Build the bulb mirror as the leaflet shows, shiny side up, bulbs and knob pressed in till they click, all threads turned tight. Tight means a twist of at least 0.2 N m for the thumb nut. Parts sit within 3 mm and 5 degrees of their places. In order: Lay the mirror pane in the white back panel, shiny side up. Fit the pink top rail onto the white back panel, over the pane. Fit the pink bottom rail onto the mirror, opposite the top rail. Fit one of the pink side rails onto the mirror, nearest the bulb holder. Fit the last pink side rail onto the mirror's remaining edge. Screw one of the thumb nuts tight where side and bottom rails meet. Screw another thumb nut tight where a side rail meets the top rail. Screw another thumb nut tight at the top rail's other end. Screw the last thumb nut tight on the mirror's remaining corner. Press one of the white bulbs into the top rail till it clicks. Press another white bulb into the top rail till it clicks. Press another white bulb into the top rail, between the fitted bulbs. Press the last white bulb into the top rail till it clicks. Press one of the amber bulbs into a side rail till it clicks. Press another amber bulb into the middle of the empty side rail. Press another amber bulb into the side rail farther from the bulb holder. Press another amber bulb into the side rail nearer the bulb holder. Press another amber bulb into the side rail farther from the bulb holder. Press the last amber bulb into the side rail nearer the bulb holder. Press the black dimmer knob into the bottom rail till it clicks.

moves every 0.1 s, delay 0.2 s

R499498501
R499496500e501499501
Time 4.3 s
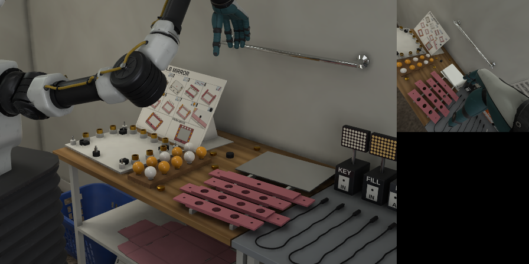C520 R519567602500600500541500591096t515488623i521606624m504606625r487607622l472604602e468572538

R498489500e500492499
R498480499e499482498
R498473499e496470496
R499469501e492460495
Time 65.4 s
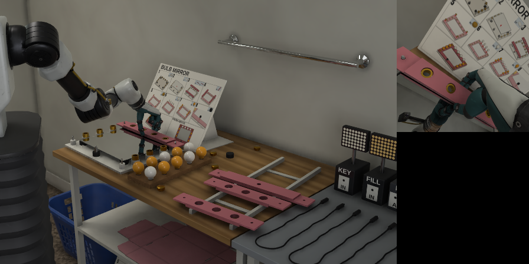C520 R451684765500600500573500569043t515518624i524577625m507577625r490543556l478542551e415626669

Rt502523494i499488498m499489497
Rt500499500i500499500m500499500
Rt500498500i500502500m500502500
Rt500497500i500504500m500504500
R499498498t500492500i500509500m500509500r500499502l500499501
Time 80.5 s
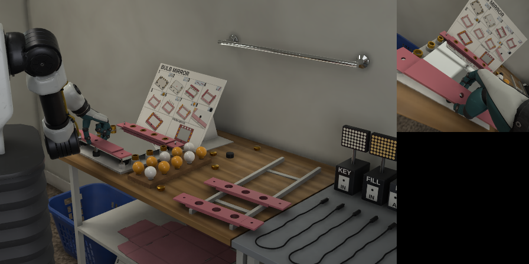C520 R407676722500600500574500567043t515517624i524576625m506576625r490542556l478542551e400641626

hold
hold
hold
hold
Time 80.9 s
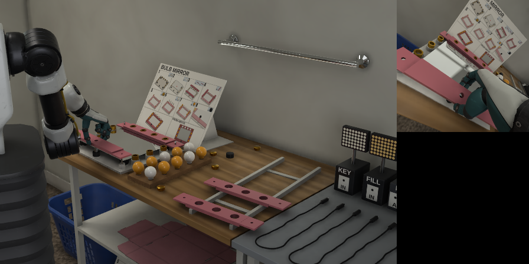C520 R407676722500600500574500568043t515517624i524576625m506576625r490542556l478542551e399641626

hold
R498502500500499500500
R496506501500498500500
R496508501
R498507500
R499504499
R499501498
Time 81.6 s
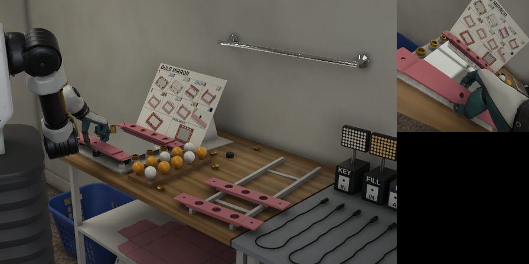C520 R406679722500600500573500569043t515517624i524576625m506576625r490542556l478542551e399641626

R499499498
R500500498
R500500500
hold
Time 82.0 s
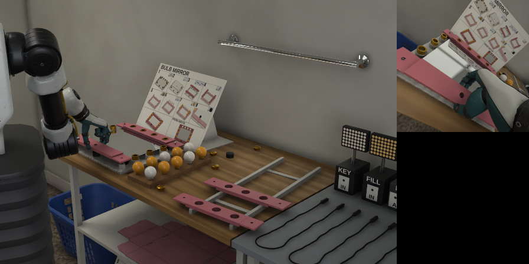C520 R406680722500600500573500569043t515517624i524576625m506576625r490542556l478542551e399641625

R499499500
hold
R498500499
R499500498
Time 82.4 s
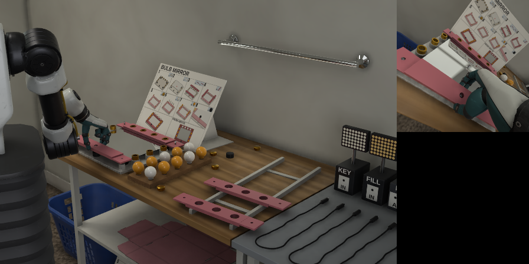C520 R406681722500600500573500569043t516517624i524576625m506576625r490542556l478542551e399641626

R499501498
R499502498
R499503499
R499503499
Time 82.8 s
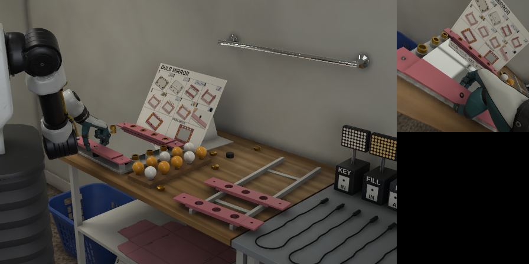C520 R405682722500600500573500569043t516517624i524576625m506576625r490542556l478542551e399641625

R500501499
hold
hold
hold
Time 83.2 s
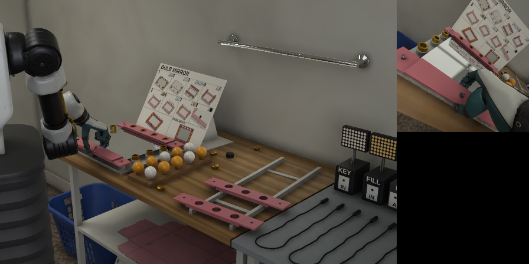C520 R405684722500600500573500569043t516517624i524576625m506576625r490542556l478542551e398641625

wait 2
R499499498t501523495i498488498m500488497
Rt499500500i500499500m500499500
Rt500498500i500502500m500502500
Rt500496500i500504500m500504500
Rt500491500i500508500m500508500r500499502l500499501
Rt500493500i500508500m500509500r500497503l501498505
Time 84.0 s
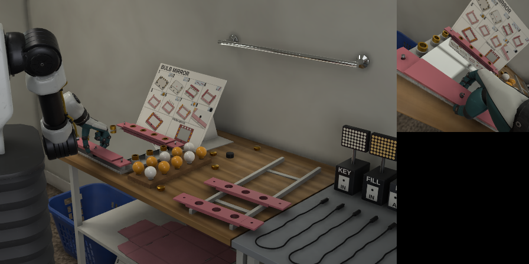C520 R405684722500600500573500569048t515515624i524578625m506578625r490542556l478542551e398641625

Rt500497500i500503500m500508500r500499506l500498503
Rt500502500i500499500m500506500r500499504l501498505
Ri500497500r500500503l500499504
Rr500500502l501499504
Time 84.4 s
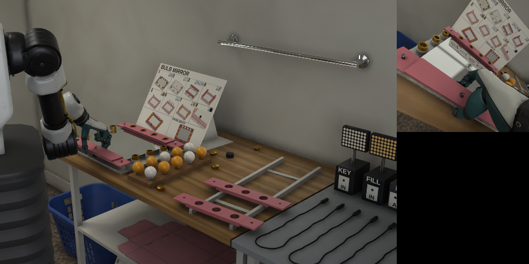C520 R405684722500600500573500569061t515509624i524584625m506586625r490540561l478540555e398641625

Rm500501500r500500502
Rr500500502l501500502
Rm500499501r500500502l500500501
R500497500r500500502
R500492499m500498501
R500486499500498500500
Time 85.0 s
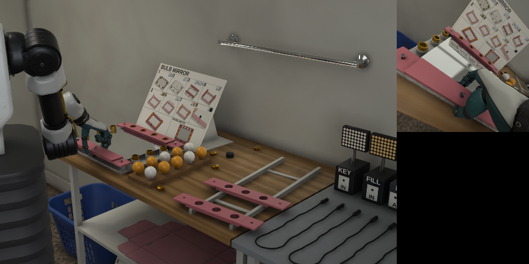C520 R405684722500600500573500569059t515511625i524582625m506588625r490540565l479539559e398641625

R500478499500489500500m500496500
R501474500500478500500
R502478500500471500500
R502485499500467500500
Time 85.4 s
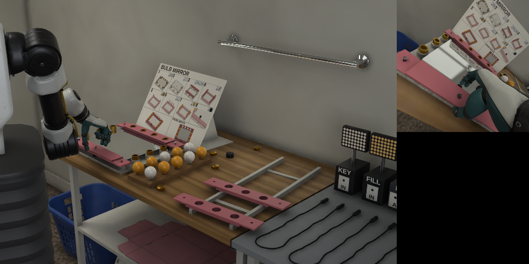C520 R405680722500600500569500573058t515511625i524582625m506585626r490540566l479539560e400641625

R502490499500466500500
R502493500501465501500
R502494500501465501500
R501496500500465501500
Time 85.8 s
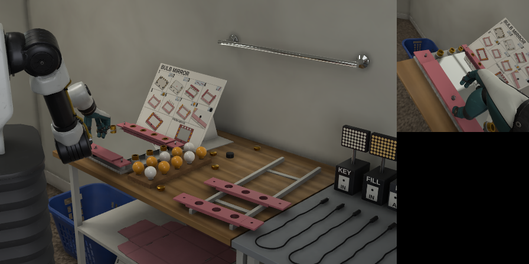C520 R406674722501600500532500595057t515511625i524582625m506583626r490540566l479539560e410642621

R501497500500469500500
R501497500500473500500
R501497499500481501500
R501497499500488501500
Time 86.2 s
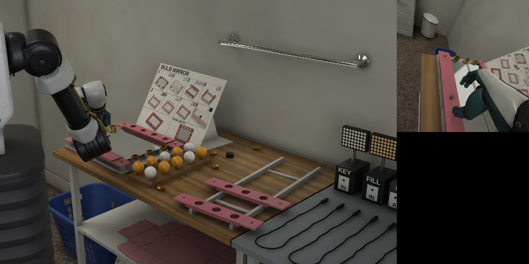C520 R407673723500600500485500599057t515511625i524582625m506583626r490540566l479539560e424639621

R500498499500494500500
hold
hold
hold
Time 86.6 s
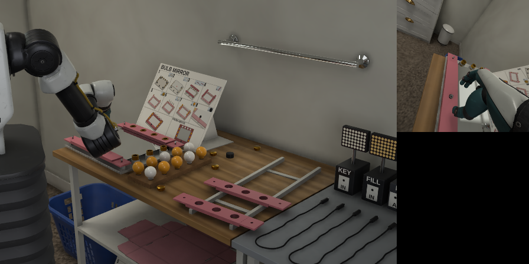C520 R408672723500600500465500594057t515511625i524582625m506583626r490540566l479539560e429637623

B500500498
B500500492
B500500482
B500500472
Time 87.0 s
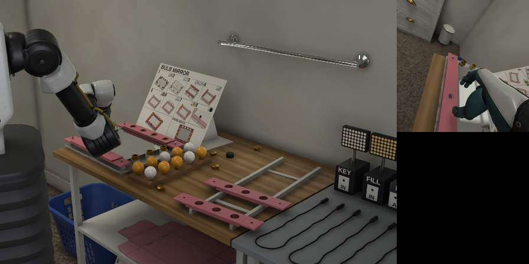C520 R409672722500600500466500594057t515511625i524582625m506583626r490540566l479539560e429637622

B499501463
B499501454
B499501446
B500500439
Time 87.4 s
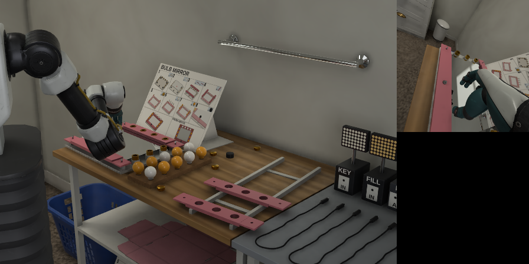C520 R422672718500600500474500597057t515511625i524582625m506583626r490540566l479539560e433637617

B500501432
B499501426
B499501422
B499501419
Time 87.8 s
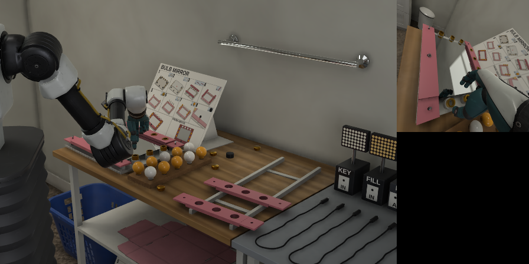C520 R448672703500600500492500600057t515511625i524582625m506583626r490540566l479539560e440637603

B499501418
B499501417
B499501416
B499501418
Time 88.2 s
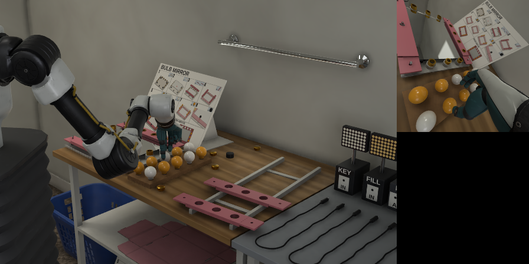C520 R477672678500600500516500599057t515511625i524582625m506583626r490540566l479539560e445637583

B500501421
B500501423
B499501429
B499501435
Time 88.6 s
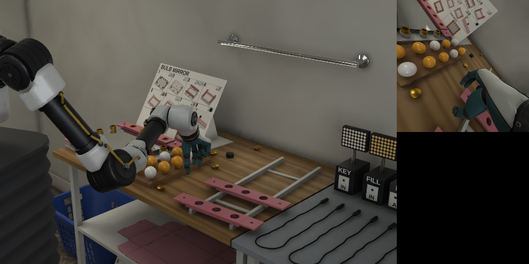C520 R499672647500600500539500592057t515511625i524582625m506583626r490540566l479539560e446637562

B499501441
B500501448
B500500458
R499499501 B500500466
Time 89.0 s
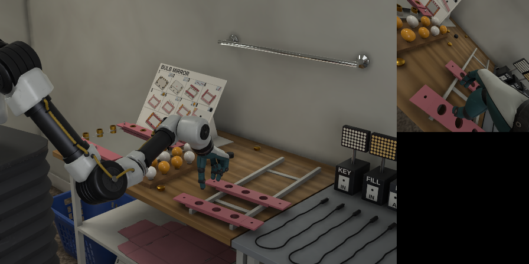C520 R511672619500600500556500583057t515511625i524582625m506583626r490540566l479539560e443637545

B500500475
B500500485
hold
hold
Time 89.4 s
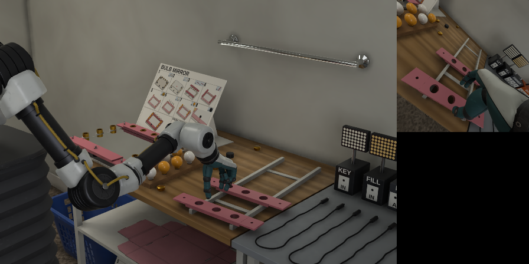C520 R515672604500600500563500577057t515511625i524582625m506583626r490540566l479539560e440637535

hold
hold
R497500507500499500500
R496501512
R496501511
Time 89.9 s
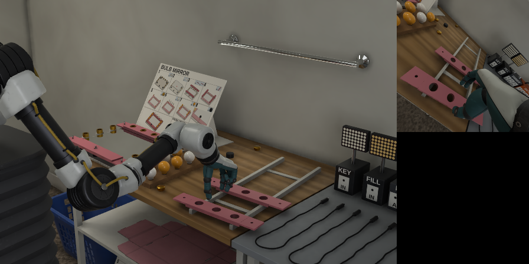C520 R515672604500600500563500577057t515511625i524582625m506583626r490540566l479539560e439637536

hold
hold
hold
hold
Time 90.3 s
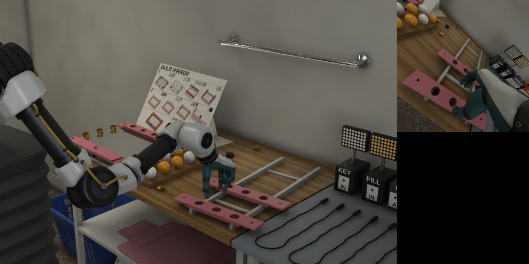C520 R514673608500600500563500578057t515511625i524582625m506583626r490540566l479539560e438638539

hold
hold
R499498500
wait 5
R499510495
R500522491500501500500
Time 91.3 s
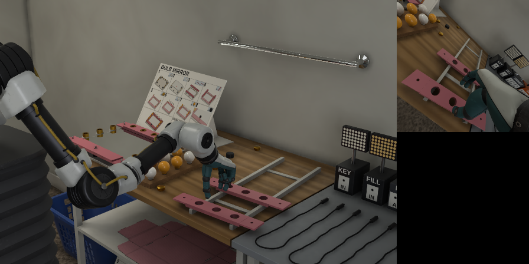C520 R514673608500600500563500578057t515511625i524582625m506583626r490540566l479539560e438638539

R499529491
R499526497
R499519500
R499513501
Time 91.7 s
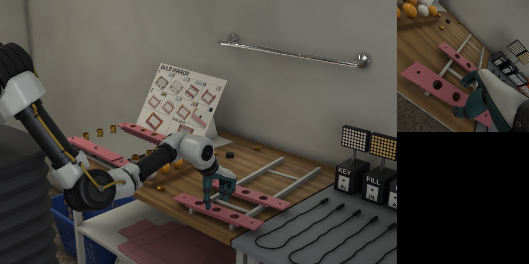C520 R514682605500600500563500577057t515511625i524582625m506583626r490540566l479539560e437639537

R499505500
hold
R499499500
hold
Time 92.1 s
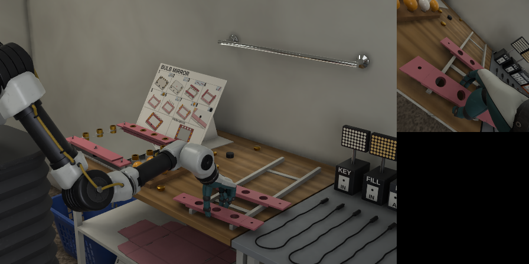C520 R514687605500600500563500577057t515511625i524582625m506583626r490540566l479539560e436640539

hold
Rt500504500i500495500m500494499
hold
Rt500504500i500495500
Rt500504500i500495500m500495500
Rt500504500i500495500
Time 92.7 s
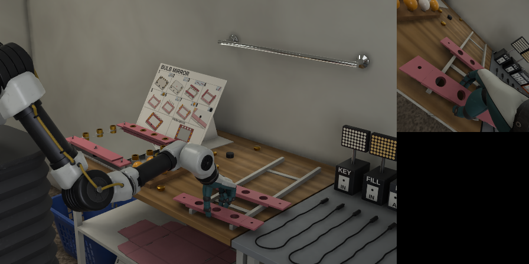C520 R514687605500600500563500577050t515514625i524578625m506578625r490540566l479539560e435640539

Rt499500500i499500500m500501500
Rt501517497i499494499m500494498r500500499l500500499
Rt502533491i498486497m499486495r500500497l501500497
Rt504544485i498479495m499480493
Rt504541486i498478495m499480493r500500497
Rt504542485i498476494m500477493r500500497l501501497
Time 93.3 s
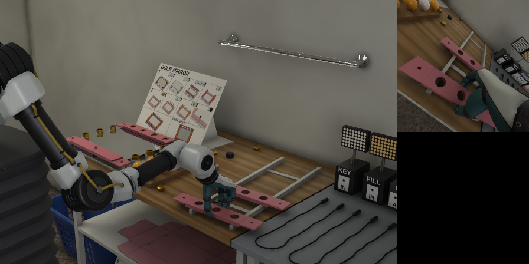C520 R514687605500600500563500577044t515517624i523576625m506576625r490540564l479539558e435640539

hold
Rr500500497
Rr500501497l500500498
hold
